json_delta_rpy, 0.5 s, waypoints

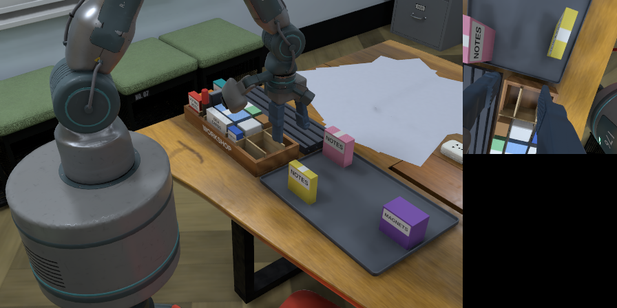R 384 -241 877, 0 1 -100, -93 36 0, 65. Base. Camera -513 -756 1556, 66 48 -58, 57 -82 -3

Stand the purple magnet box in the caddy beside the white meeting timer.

{"arm": {"position": {"x": -45.8, "y": -195.2, "z": -8.8}, "rotation": {"roll": -0.6, "pitch": 0.3, "yaw": -0.1}}, "base": {"forward": 0.1, "left": -0.1, "turn_left": 0.0}}
